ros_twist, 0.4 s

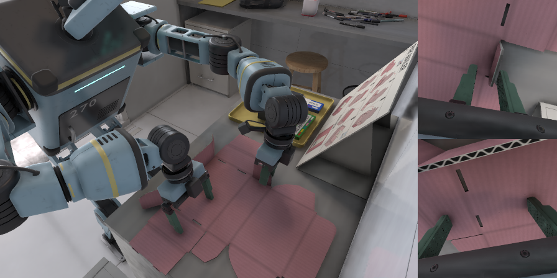R 568 -85 777, 25 0 -97, 2 100 0, 110. L 671 99 801, -6 -9 -99, 0 100 -9, 30. Base. Camera 851 -364 1372, -47 58 -67, 80 60 -4

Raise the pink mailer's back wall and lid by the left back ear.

right_twist: {linear: {x: 0.000, y: 0.000, z: 0.000}, angular: {x: 0.00, y: 0.00, z: 0.00}}
right_gripper: {position: 0.110}
left_twist: {linear: {x: 0.010, y: 0.013, z: -0.016}, angular: {x: 0.15, y: 0.06, z: -0.02}}
left_gripper: {position: 0.030}
cmd_vel: {linear: {x: 0.000, y: 0.000}, angular: {z: 0.000}}
